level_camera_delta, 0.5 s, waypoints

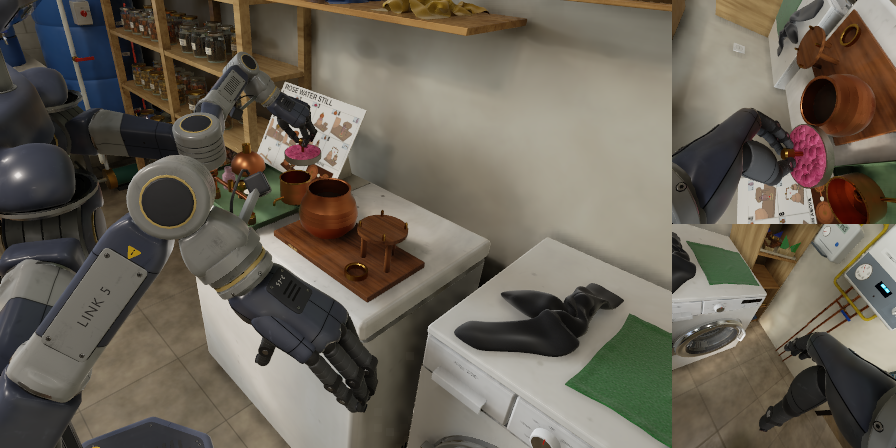R -15 396 339, 4 100 3, 96 -3 -29, 96, tips 15 -12 123, 21 106 124, 4 106 125, -13 107 122, -28 104 102. L -82 464 1172, 22 87 44, -90 1 45, 11, tips 15 -33 124, 23 -59 125, 4 -59 125, -10 -42 56, -22 -42 51. Base. Camera 712, 1 53 85, 100 -2 0

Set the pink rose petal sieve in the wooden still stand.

R500500500 L569515425499500501490t502473488i498515494m501515493r500499500l501501500 B500500500
